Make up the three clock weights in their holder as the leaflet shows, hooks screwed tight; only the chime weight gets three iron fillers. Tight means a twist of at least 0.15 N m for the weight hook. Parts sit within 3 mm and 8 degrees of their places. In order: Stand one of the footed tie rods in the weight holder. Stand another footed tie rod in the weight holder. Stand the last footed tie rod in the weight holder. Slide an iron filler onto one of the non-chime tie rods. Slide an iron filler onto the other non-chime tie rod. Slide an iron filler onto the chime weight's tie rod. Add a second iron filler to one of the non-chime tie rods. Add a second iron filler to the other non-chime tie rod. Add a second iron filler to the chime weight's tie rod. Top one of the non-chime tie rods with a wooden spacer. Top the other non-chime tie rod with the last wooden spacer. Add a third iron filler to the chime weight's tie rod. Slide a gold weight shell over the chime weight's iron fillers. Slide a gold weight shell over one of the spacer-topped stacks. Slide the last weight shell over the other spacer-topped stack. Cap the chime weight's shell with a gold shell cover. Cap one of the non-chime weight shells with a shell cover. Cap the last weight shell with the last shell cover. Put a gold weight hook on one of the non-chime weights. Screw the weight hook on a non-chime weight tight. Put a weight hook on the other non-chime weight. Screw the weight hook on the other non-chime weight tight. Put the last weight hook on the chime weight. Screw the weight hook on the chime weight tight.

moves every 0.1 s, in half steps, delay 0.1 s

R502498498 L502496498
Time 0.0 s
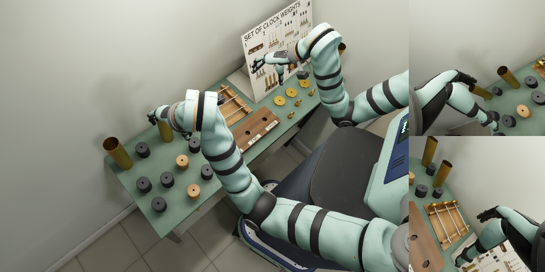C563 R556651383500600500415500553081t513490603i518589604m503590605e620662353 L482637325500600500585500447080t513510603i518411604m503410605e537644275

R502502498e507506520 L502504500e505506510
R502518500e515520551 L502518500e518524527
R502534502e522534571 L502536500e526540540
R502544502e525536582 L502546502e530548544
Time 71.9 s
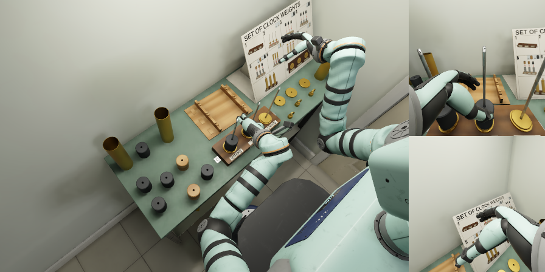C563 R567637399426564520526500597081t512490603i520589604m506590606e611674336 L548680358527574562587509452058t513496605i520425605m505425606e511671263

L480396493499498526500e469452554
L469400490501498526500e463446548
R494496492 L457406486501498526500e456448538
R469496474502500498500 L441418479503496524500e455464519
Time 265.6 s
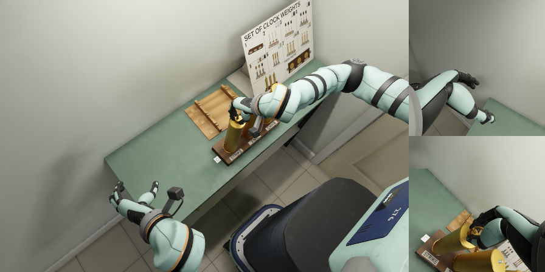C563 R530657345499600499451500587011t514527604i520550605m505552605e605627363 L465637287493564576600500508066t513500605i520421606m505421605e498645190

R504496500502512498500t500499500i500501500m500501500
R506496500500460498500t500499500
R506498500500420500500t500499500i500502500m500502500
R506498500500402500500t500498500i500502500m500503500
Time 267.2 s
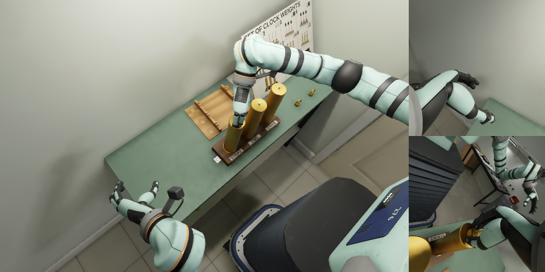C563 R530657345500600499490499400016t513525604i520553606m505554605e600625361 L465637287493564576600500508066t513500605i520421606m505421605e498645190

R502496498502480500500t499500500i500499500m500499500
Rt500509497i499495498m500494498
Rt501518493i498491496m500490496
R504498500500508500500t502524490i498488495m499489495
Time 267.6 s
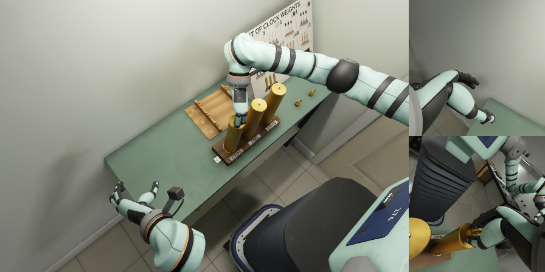C563 R530657345500600500499500400013t513526604i520552605m505552605e598624359 L465637287493564576600500508066t513500605i520421606m505421605e498645190

R504496498500542498500t502516494i499492497m500493497
R504496498500580498500t503514495
R504496500500596500500t503516494i499492497e571544528
R504496500500598502500t503519493i498491497m499492497
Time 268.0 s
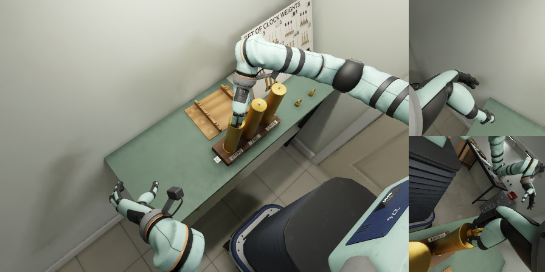C563 R530657345501600500450501413012t512527604i520551605m506552604e609630365 L465637287493564577600500508066t513500605i520421606m505421605e498645190

R504496500500600502500t504521492i498489496m499491496
R504496500500598502500t504522492m499490496e549512515
R502496500500598502500i498488496
R502496498500598500500e516498507
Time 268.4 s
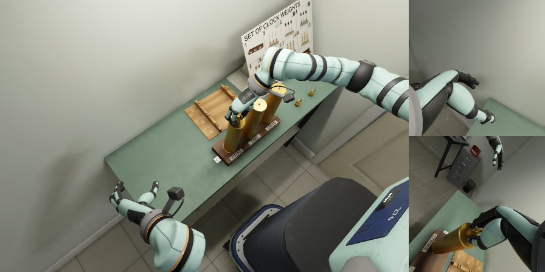C563 R530657345500600500404500472011t513527604i521552605m505551605e620633368 L465637287493564577600500508066t513500605i520421606m505421605e498645190

R504496498500598500500
R502496500500598502500
R502496500500598500500e459486488
R502496500500598500500
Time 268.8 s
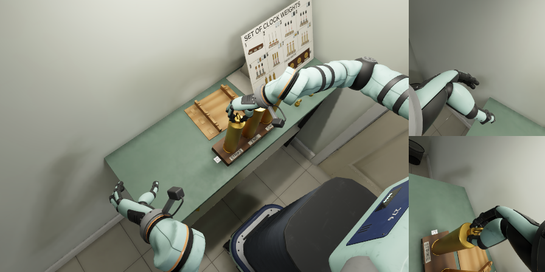C563 R530657345500600499411501545011t513528604i521552605m505551605e616630368 L465637287493564577600500508066t513500605i520421606m505421605e498645190

R502496500502600500500
R502496500502592500500t503516494i498491497m500494497
R502496500502556500500t501506498i499497499m500498499
R502496500500510498500t500499500i500501500m500501500
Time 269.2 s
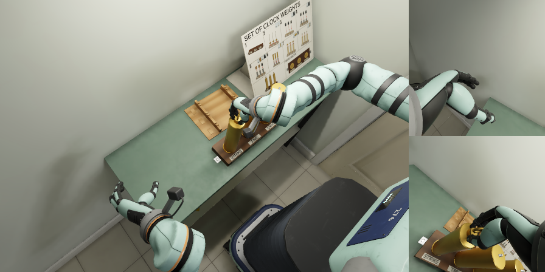C563 R530657345499600500454499589012t513527604i520552605m505551605e604624364 L465637287493564577600500508066t513500605i520421606m505421605e498645190

R504496500500456498500t500499500i500502500m500501500
R506496500500414498500t500499500i500502500m500502500
R506498500500396500500t500499500i500502500m500502500
R504498500500390500500t500495500i500506500m500506500
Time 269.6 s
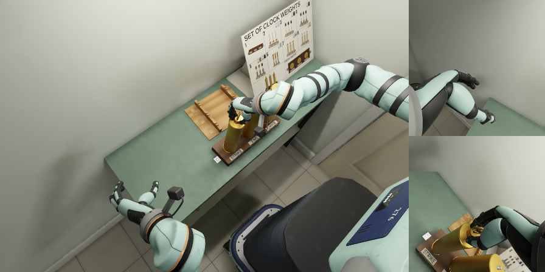C563 R530657345501600500421501561016t513525604i520554606m505553605e611629366 L465637287493564577600500508066t513500605i520421606m505421605e498645190

R502498500500390500500t500495500m500507500
R502498500498392502500m500505500
R502496500498392502500i500501500m501502500e504510498
R502496500498392500500
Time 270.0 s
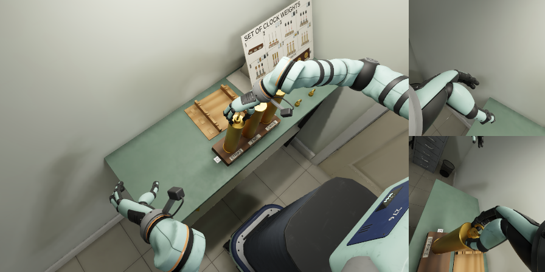C563 R530657345501600501402501482027t513520604i521560606m505560605e621632369 L465637287493564577600500508066t513500605i520421606m505421605e498645190

R502498500498392500500m500499500
R502496500498392500500t500503500i499496500m500498500
R500496498498392500500t500505500i499494500m500496500e425474472
R502496498498392500500i500494500m500496500
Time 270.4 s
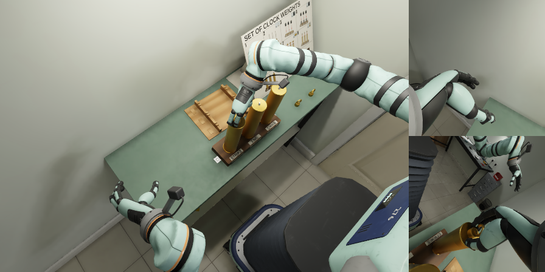C563 R530657346500600501447501415024t513521604i520558606m505558605e613630366 L465637287493564576600500508066t513500605i520421606m505421605e498645190

R502494498498392500500t500504500i500494499m500496500
R502494498500400500500t500503500i500494499m500496500
R502496498502440500500t500503500i500499500m500496500
R504496498502480500500t500499500m500495500
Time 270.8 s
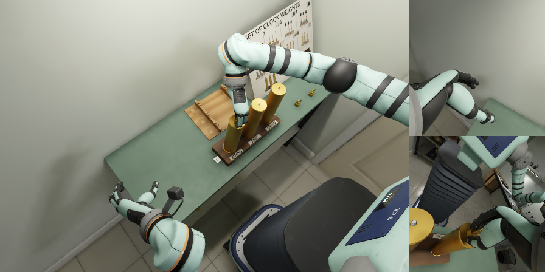C563 R530657345499600499520499402015t513525605i520552605m505554605e595621358 L465637287493564576600500509066t513500605i520421606m505421605e498645190

Rt500501500i500499500m500499500
Rt501510497i499495498m500497498
R502496500500508498500t501516495i499493498m500495497
R502496500500546498500t501513496
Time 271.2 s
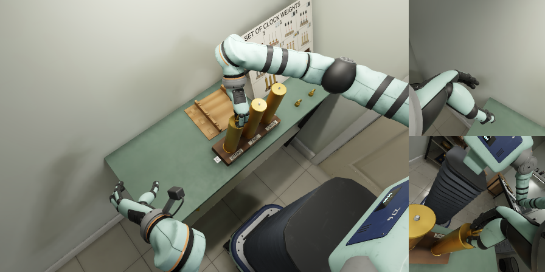C563 R530657345500600500521500402013t513526604i520551605m506553605e593620356 L465637287493564576600500508066t513500605i520421606m505421605e498645190

R504496498502586500500t501514496i499493498m499493498
R506496500500602502500t501516495i498493498m499492497
R504496500500606502500t502518493i498492497m499491496e580546533
R502496500500606502500t502520492i498491496m500490495
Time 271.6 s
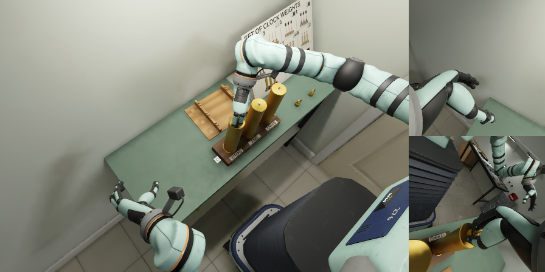C563 R530657345501600501460501408012t512527604i520550605m505553605e605627364 L465637287493564577600500508066t513500605i520421606m505421605e498645190

R502496500498606502500t503522491i498489496m500489495
R502496500498606502500e551510517
R504496500500606502500
R504496500500606502500i498490496e512494507
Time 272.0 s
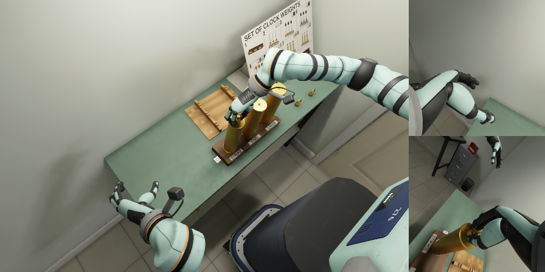C563 R530657345501600500406501467011t513528604i520550605m506552605e619632368 L465637287493564577600500508066t513500605i520421606m505421605e498645190

R502496500500606500500
R502496500500606500500
R502496500500598502500t502517494i499493497m499491496
R502494500500560502500t501506498i500498499m500497499e467492488
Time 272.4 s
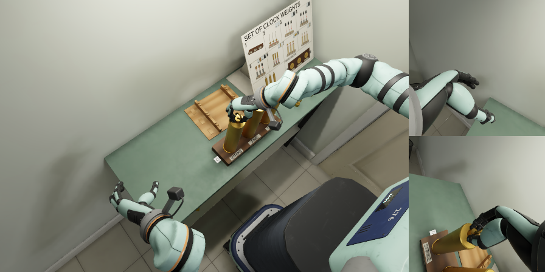C563 R530657345501600500411500545011t513528604i520549605m506552605e617629369 L465637287493564577600500508066t513500605i520421606m505421605e498645190

R504494500500516500500t500499500i500501500m500501500
R506496500500470500500i499501500m500501500
R506496502500438500500t500499500i499502500m500502500
R504496502500426500500t500498500i499502500m500502500
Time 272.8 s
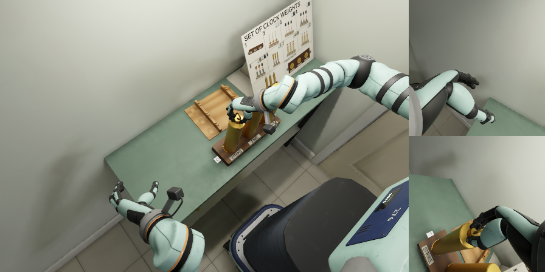C563 R530657345500600500408500539016t513525604i520553605m506555605e617629369 L465637287493564577600500508066t513500605i520421606m505421605e498645190

R502496500500424500500t500494500i500505500m500505500
R502496498498424500500i500506500m500504500
R502498500498428502500
R502496500498456502500
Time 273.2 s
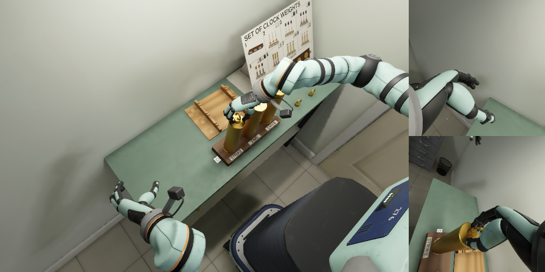C563 R530657345500600501401501483026t512520604i520559605m506559605e621630370 L465637287493564577600500508066t513500605i520421606m505421605e498645190

R502496498498486502500
hold
Ri500499500
R504496500500500500500
hold
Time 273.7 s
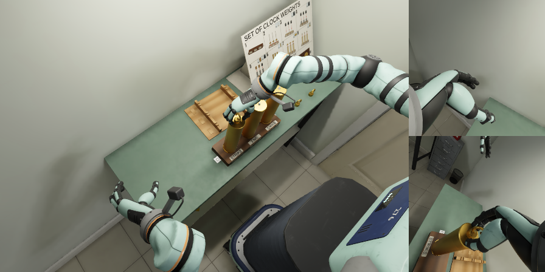C563 R530657345500600500403500477027t512520604i520559605m506559605e621630370 L465637287493564577600500508066t513500605i520421606m505421605e498645190

R502496500492498498500t500498500i500502500m499502500
R502494500480494491500i500502500
R502492502473492488500t500499500
R502490504469490488500
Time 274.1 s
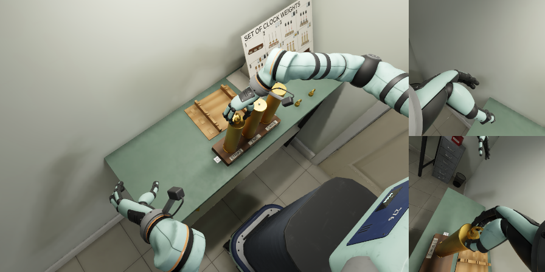C563 R530656345506599487404502473030t512518604i520561605m505561605e620629370 L465637287493564576600500508066t513500605i520421606m505421605e498645190

R502490504469490488500
R502492502469492488500
R502494500469492488500
R502492502469492488500
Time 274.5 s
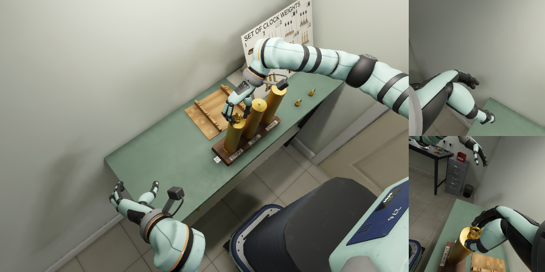C563 R530655345515593467406503466030t512518604i520561605m505561605e617628369 L465637287493564576600500508066t513500605i520421606m505421605e498645190

R502492502469492490500
R502494502471490490500
R502496502471490488500t500506500i500494500m500494500
R500498502469492488500t500511500i500489500m500489500
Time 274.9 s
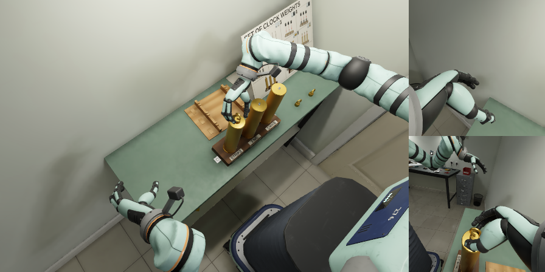C563 R530653345526581447409502459030t512518604i520561605m505561605e611628366 L465637287493564576600500508066t513500605i520421606m505421605e498645190

R500498500469492488500t501505499i500498499m500498499
R502498500471490486500t501514496i499494498m500494497e452502467
R504498500478492491500t500502500i500496500m500496500
R504500498490498495500i500498501m500497501
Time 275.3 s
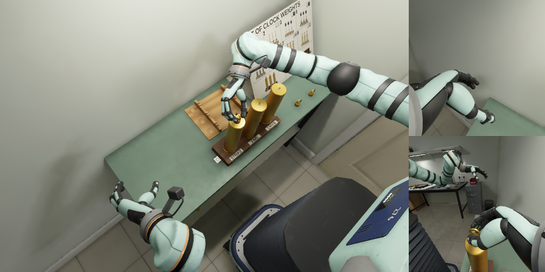C563 R530653345538562431412500452008t513531603i520552604m505552604e601628360 L465637287493564576600500508066t513500605i520421606m505421605e498645190

Rt500498502i500498501m500498501
Rt501508498i499496499m500496499
R504496500t500500501i500498500m500498500
Rt500503500i500496500m500501500
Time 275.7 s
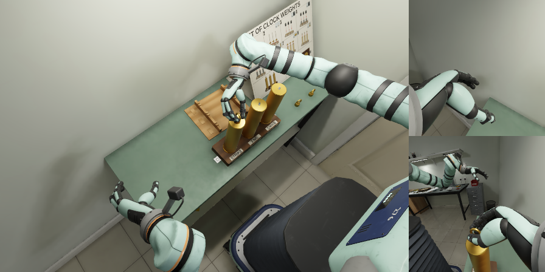C563 R530653345538562431412500452004t513533603i519549605m505550605e601628360 L465637287493564577600500508066t513500605i520421606m505421605e498645190

Rt499501501m500501500
Rt500504500i500495500
Rt500504500i500500499
Ri500498499m500499500
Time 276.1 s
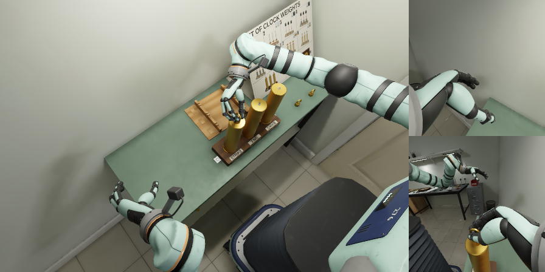C563 R530653345538562431412500452003t513534605i520547606m505551605e601628360 L465637287493564576600500508066t513500605i520421606m505421605e498645190

Rt501512495i498492497m500494497
Rt503522489i497486495m500489495
R504498498500508500500t503523487i496485493m499487493e510514501
R506498498500522500500t504521488i496485493m499491495e536538508
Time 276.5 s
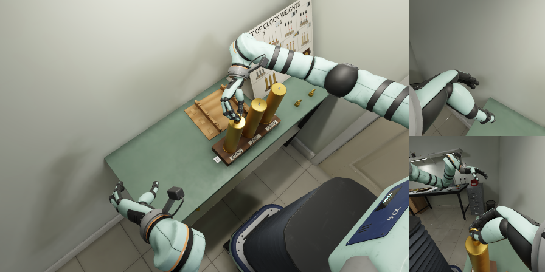C563 R530653345537562431412500453000t512539603i520547606m505546603e601628360 L465637287493564577600500508066t513500605i520421606m505421605e498645190

R508498500500534502500t504523486i497484492m499491495
R508498500500538502500i501486494
R508498498498538500500t504521487i500487494
R508496498498538500500t503524486i495488494
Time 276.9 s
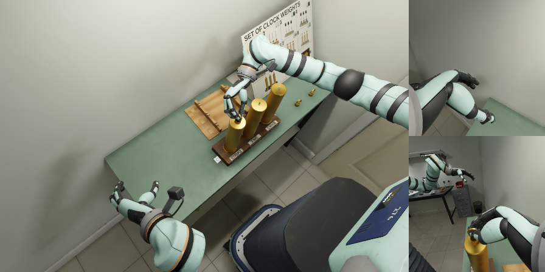C563 R530653345519562424403500476000t514538603i524544605m505545603e612637363 L465637287493564576600500508066t513500605i520421606m505421605e498645190

R510496499500538502500
R510496497500538502500
R510496497498538502500
R508498496498538502500
